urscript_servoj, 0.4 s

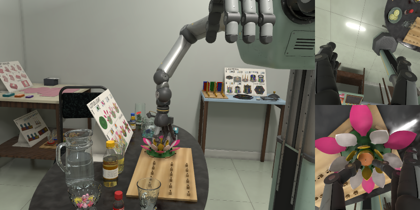R joints 63 71 -114 103 -42 -19 -113, 338 -417 65, 1 0 -100, -66 -75 0, 23, tips 0 -23 144, 23 86 142, 0 17 146, -23 85 143. L joints 4 133 5 124 -69 40 -138, 376 413 550, 0 0 -100, 0 -100 0, 126, tips 0 76 145, 23 -74 147, 0 -74 147, -23 -74 147. Torso joints 882. Base. Camera 537 823 530, -14 -97 -22, -99 13 3
servoj([1.0956, 1.2328, -1.9899, 1.7942, -0.7264, -0.3262, -1.9734]) # right
rq_move(209) # right
set_thumb([0.000, -0.023, 0.144]) # right
set_index([0.023, 0.086, 0.142]) # right
set_middle([0.000, 0.017, 0.146]) # right
set_ring([-0.023, 0.085, 0.143]) # right
servoj([0.0647, 2.3299, 0.0903, 2.1572, -1.2061, 0.7002, -2.4101]) # left
rq_move(0) # left
set_thumb([0.000, 0.076, 0.145]) # left
set_index([0.023, -0.074, 0.147]) # left
set_middle([0.000, -0.074, 0.147]) # left
set_ring([-0.023, -0.074, 0.147]) # left
set_torso([0.882])
set_base([0.000, 0.000, 0.0000])

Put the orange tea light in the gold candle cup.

servoj([1.1710, 1.3223, -1.9440, 1.9152, -0.8553, -0.3335, -1.9367]) # right
rq_move(202) # right
set_thumb([0.000, -0.023, 0.145]) # right
set_index([0.023, 0.100, 0.131]) # right
set_middle([0.000, 0.021, 0.146]) # right
set_ring([-0.023, 0.102, 0.131]) # right
set_base([0.000, 0.000, 0.0002])
